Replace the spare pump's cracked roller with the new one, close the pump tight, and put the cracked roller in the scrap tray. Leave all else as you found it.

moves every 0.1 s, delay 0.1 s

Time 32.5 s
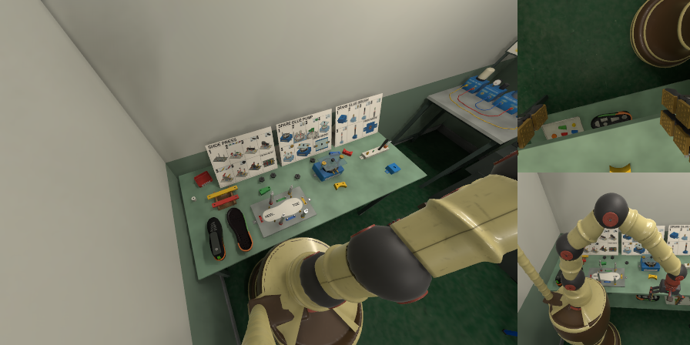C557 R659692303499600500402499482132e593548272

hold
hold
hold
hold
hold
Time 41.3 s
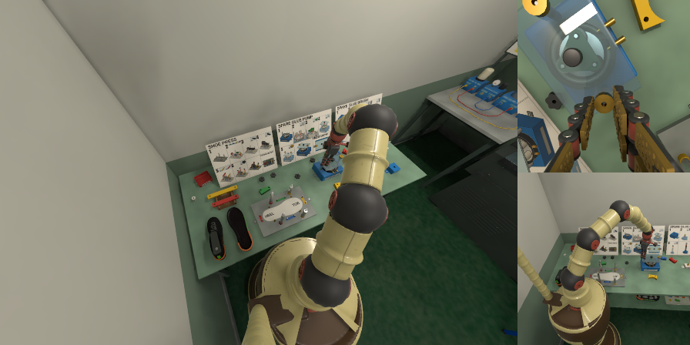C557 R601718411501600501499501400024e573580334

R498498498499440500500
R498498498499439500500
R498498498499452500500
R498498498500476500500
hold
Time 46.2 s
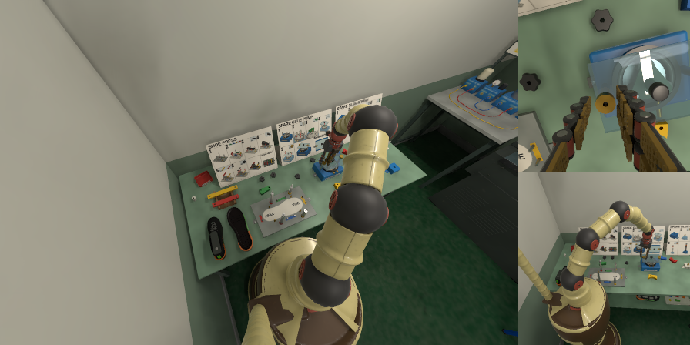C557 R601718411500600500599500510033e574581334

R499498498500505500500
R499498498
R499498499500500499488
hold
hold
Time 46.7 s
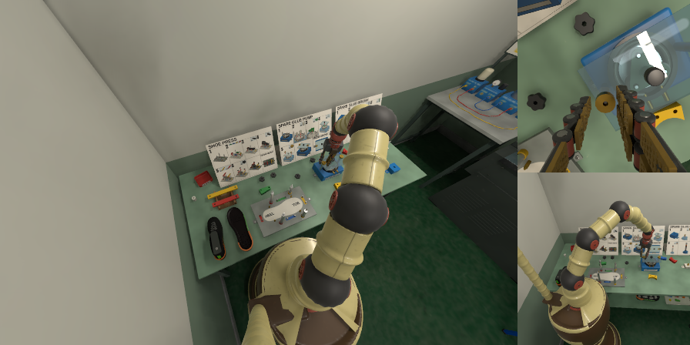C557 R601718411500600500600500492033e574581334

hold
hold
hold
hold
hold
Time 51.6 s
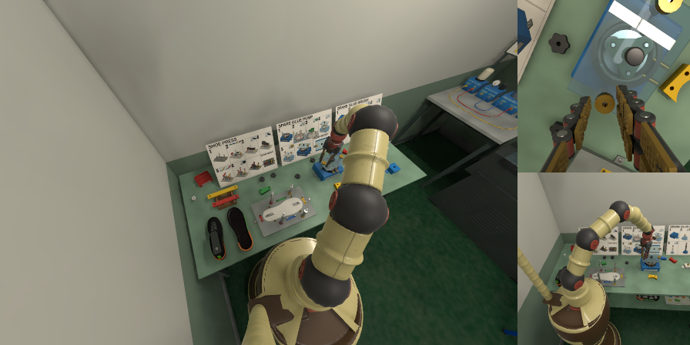C557 R601718411500600500582500443033e574581334

R498498498501552500500
R499498498501559500500
R499497498501560500500
R499497499500560500500
R499498499500560500500
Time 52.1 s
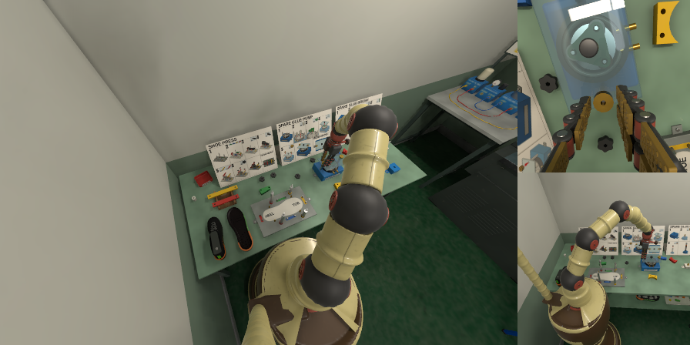C557 R601717411500600500509500400033e574581334

R500499499501560500500
R499498499501559500500
R499498498501559500500
R499498499500560500500
R499498498500560500500
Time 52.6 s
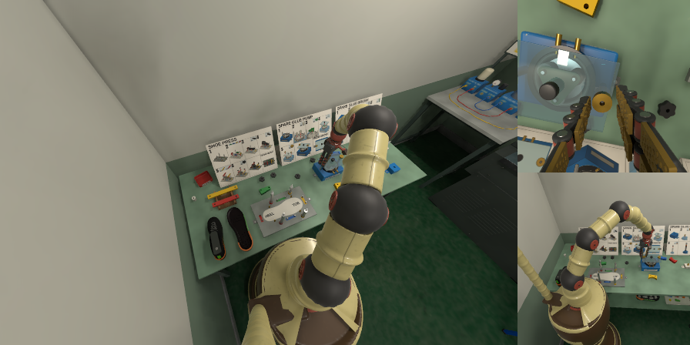C557 R601717411500600500415500447033e574581334

R500498499501560500500
R499498498501559500500
R499498498500559500500
R499498499500560500500
R499498499501560500500
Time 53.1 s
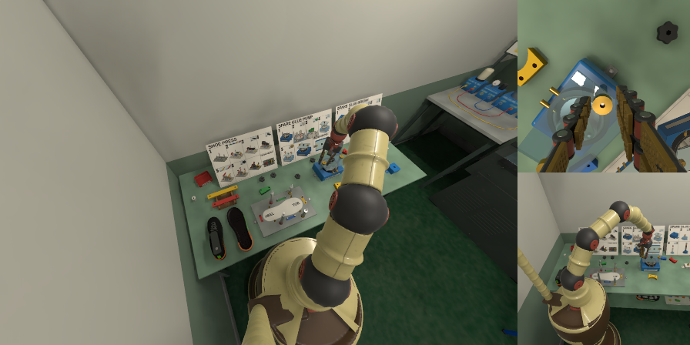C557 R601717411500600499421500562033e574581335

R499498499501560500500
R499498498501560500500
R499498498501559500500
R499498498501559500500
R499498499500560500500
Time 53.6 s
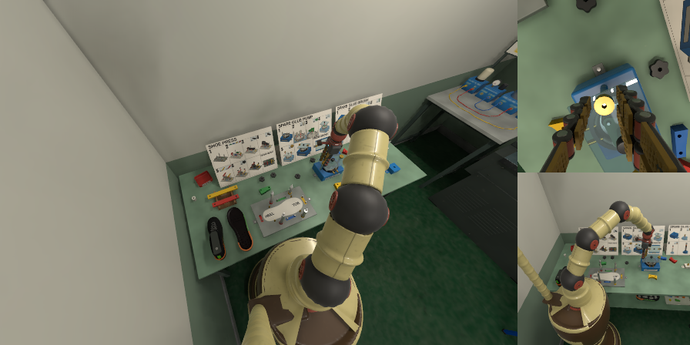C557 R601717411499600500520500598033e574581334

R499498499500560500500
R499498499501560500500
R499498499501559500500
R499498498501559500500
R499498499501549500500
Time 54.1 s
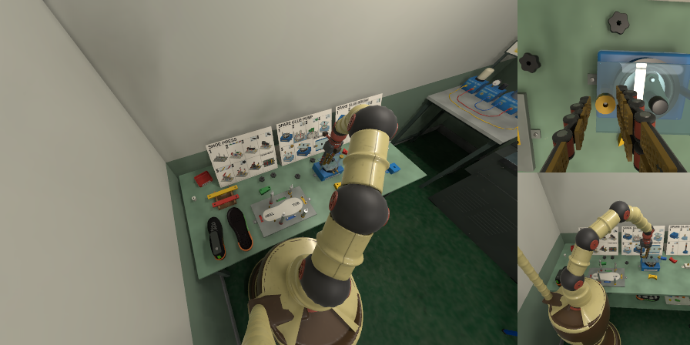C557 R601717411499600500593501536033e574581334

R499498499500526500500
hold
hold
R499498499500499499488
hold
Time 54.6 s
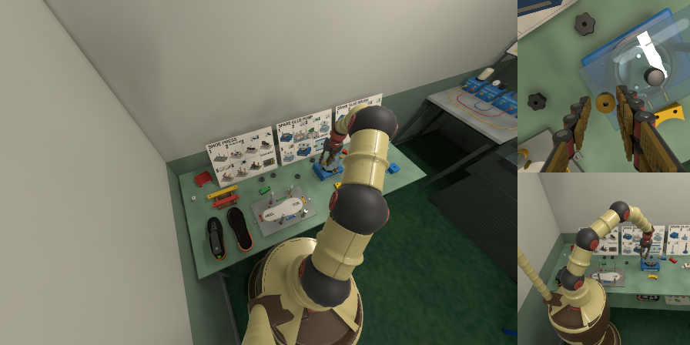C557 R601717411499600500600501492033e574581334

R499498498
hold
hold
hold
hold
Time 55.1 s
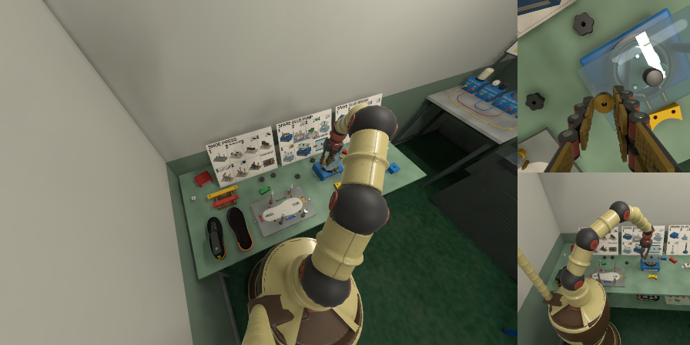C557 R601718411500600500600500493024e574581334

R498498499500500500495
R498498499500498500500
R498498499500478501500
R498498499500455501500
R498498499500443500500
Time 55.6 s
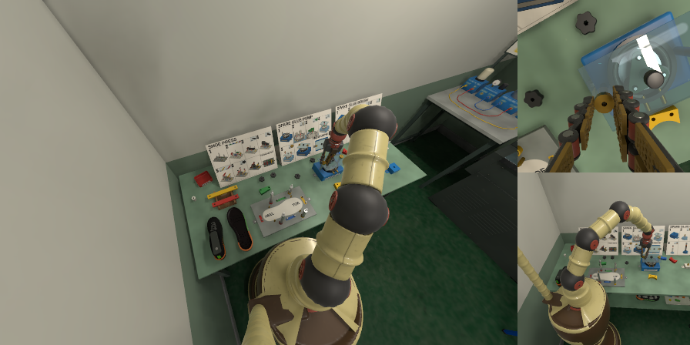C557 R601718411500600500600500505024e574581334

R498498499500440500500
R497498499499439500500
R497498499499439501500
R497498499499439501500
R497498499499440501500
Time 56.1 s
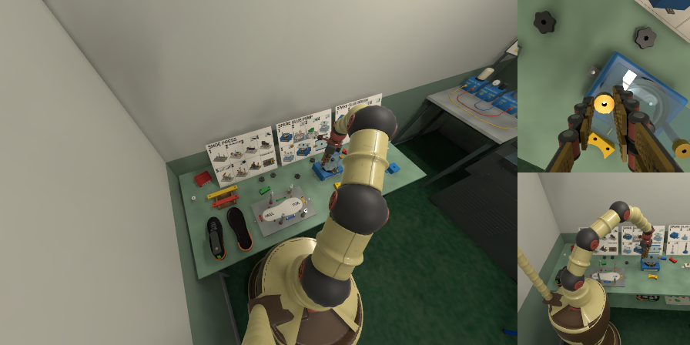C557 R601718411500600500532500595024e573581334

R497498499499440500500
R497497499499439501500
R497497499499439501500
R497497499499440501500
R497497499499440500500
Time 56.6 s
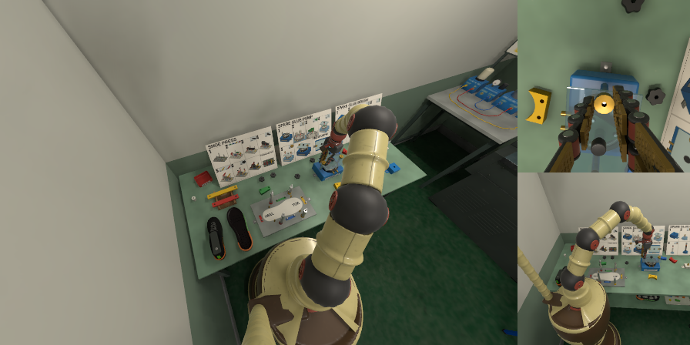C557 R601718411500600499438500579024e573581334

R497497498499439500500
R497497498499439501500
R497497498499439501500
R497498498499440500500
R496498498499440500500
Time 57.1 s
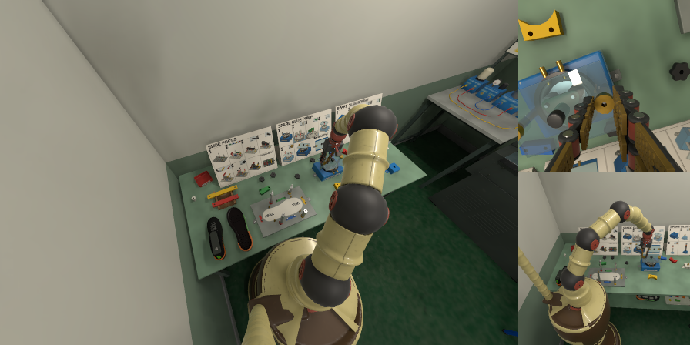C557 R601717411500600500402500480024e573581334

R497498498499439500500
R497498498499439501500
R497498498499440501500
R497498498499440500500
R497498498499439500500
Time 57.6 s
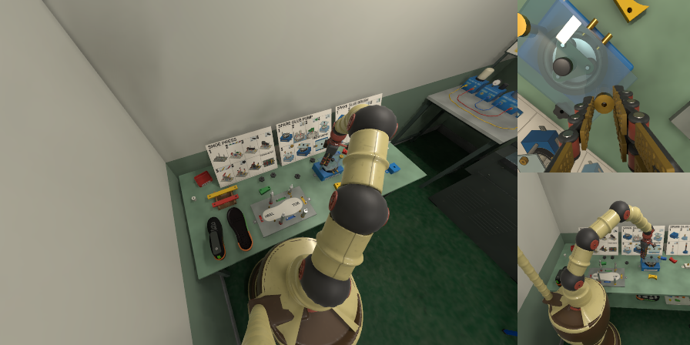C557 R601717411501600501485501401024e573581334

R497498498499439500500
R497498498499440500500
R497497498499442500500
R498497498499461500500
hold
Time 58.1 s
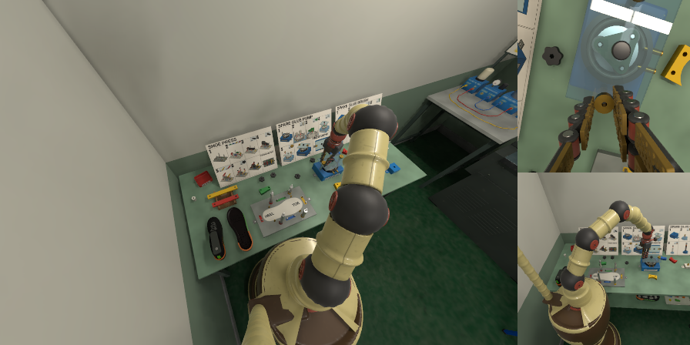C557 R600717411501600501574500433024e573580334

hold
hold
R499498498500500500500
hold
hold
hold
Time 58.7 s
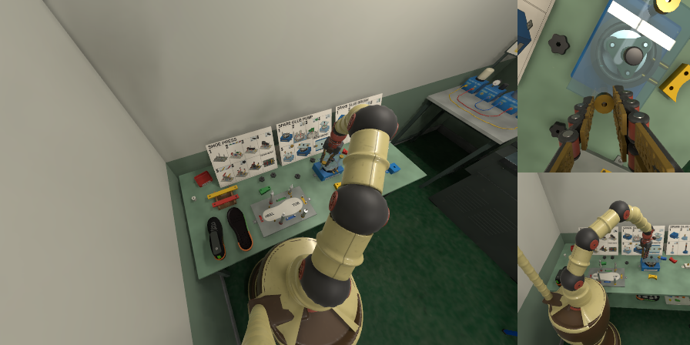C557 R601717411501600501582500443024e574580334

hold
hold
hold
hold
R499498499500500500515
R499498499500500500509
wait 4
R500498498500504500500
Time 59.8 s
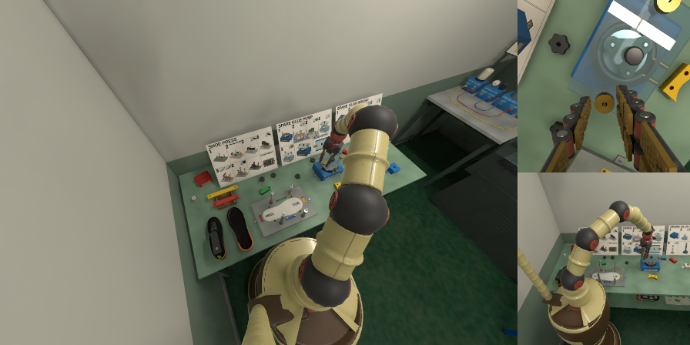C557 R601717411500600501582500443033e574581334

R499498498500524500500
R498497498500546500500
R498497499500557500500
R499498499501559500500
R499499499501560500500
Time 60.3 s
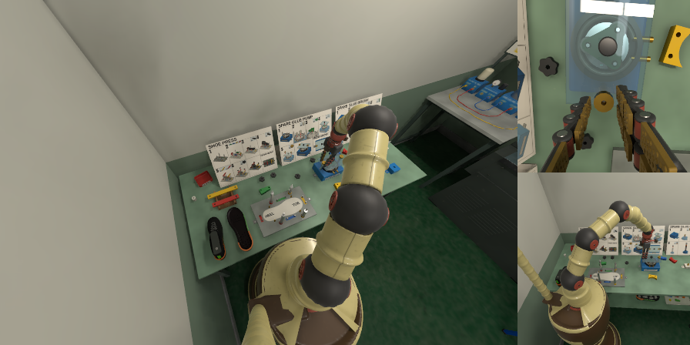C557 R601717411500600500539500408033e574581334

R499498498501560500500
R499498498501560500500
R499498499501560500500
R499498499500560500500
R499498499500559500500
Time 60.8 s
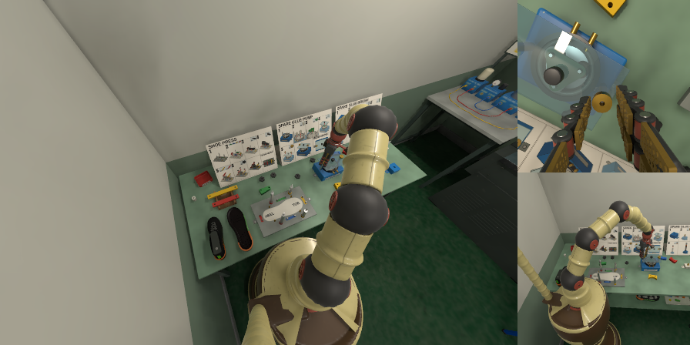C557 R601717411500600500427500432033e574581334

R499498499501559500500
R500498498501560500500
R500497498501560500500
R499498498500560500500
R499498499500559500500
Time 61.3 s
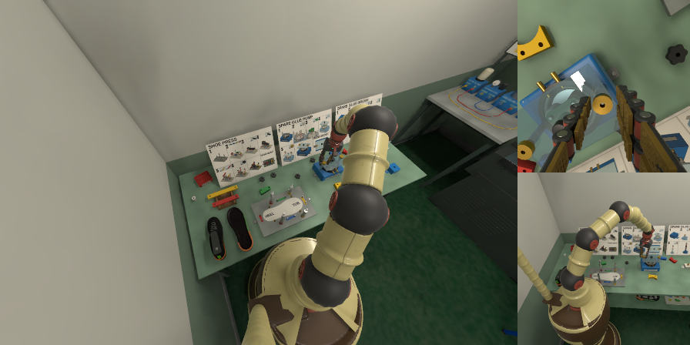C557 R601717411500600500406500535033e574581334

R499498499501559500500
R499498499501560500500
R499498498501560500500
R499498499501560500500
R499498499501560500500
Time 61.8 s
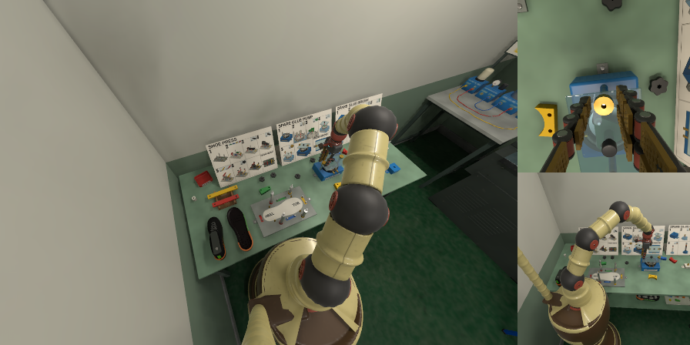C557 R601717411500600500479500598033e574581334

R499498499500559500500
R499498499500559500500
R499498499501560500500
R499498498501560500500
R499497498501560500500
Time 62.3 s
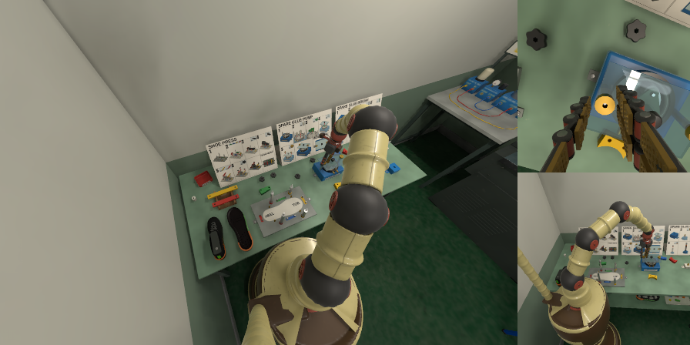C557 R601717411499600500584501554033e574581334

R499497499501556499500
R499498499500535499500
R499499499500512500500
hold
hold
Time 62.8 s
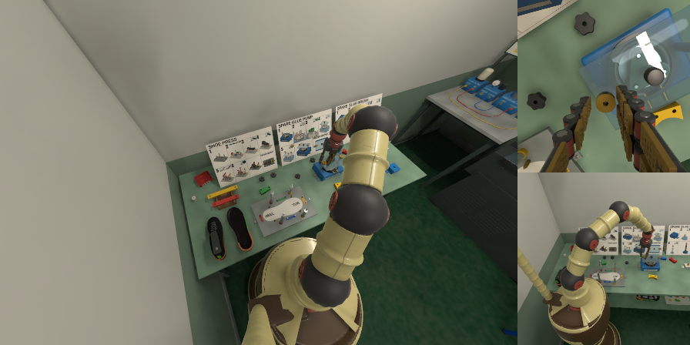C557 R601717411500600500600500492033e574581334

R499498498500500500500
hold
R499498499500500500488
hold
hold
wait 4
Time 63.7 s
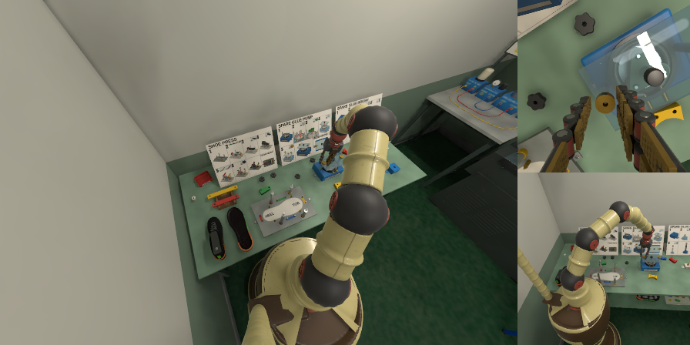C557 R601717411500600500600500492033e574581334

hold
hold
hold
hold
R498498498500500500495
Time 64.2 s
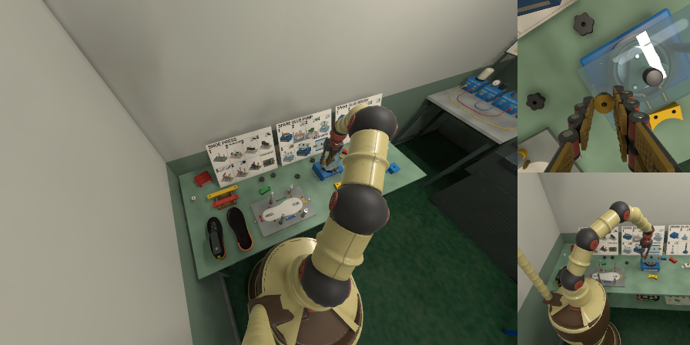C557 R601717411500600500600500492024e574581334

R498498498500487500500
R498497498500463500500
R498497498500446500500
R498497499500441500500
R498497499499440500500
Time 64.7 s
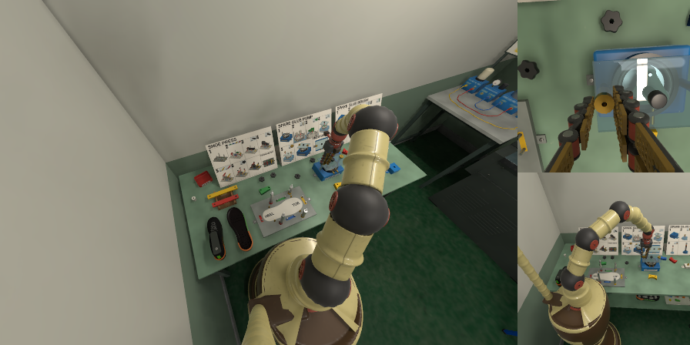C557 R601717411500600500588500547024e573581333

R498497499499439500500
R497497499499439500500
R497497499499440501500
R497497499499440501500
R497498499499439501500
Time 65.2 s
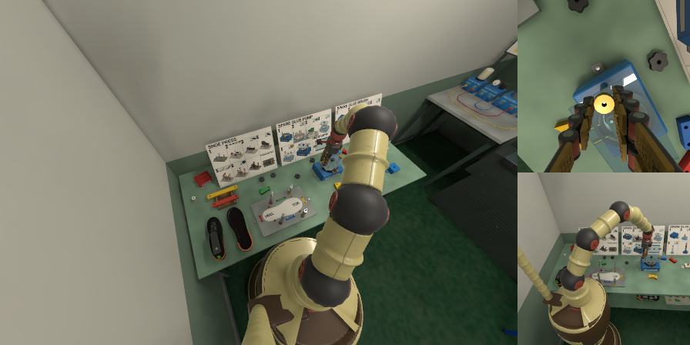C557 R600717411500600500487500599024e573581334

R497498499499439501500
R497498499499440501500
R497498498499440500500
R497497498499439500500
R497497498499439501500
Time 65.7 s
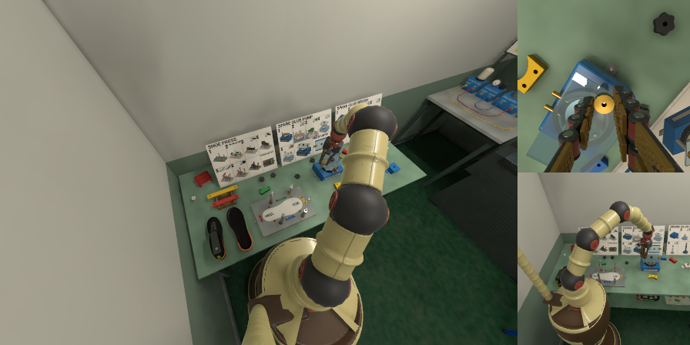C557 R601717411501600500410501543024e573581334

R497497498499440501500
R497497498499440500500
R497498498499439500500
R497498498499439500500
R497498498499440501500
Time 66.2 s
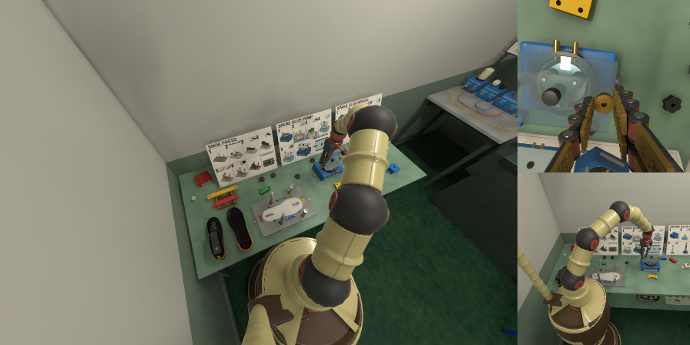C557 R601717411501600500422501438024e573581334

R497498498499440501500
R497498498499439500500
R497498498499439500500
R497498498499440500500
R497498498499440501500
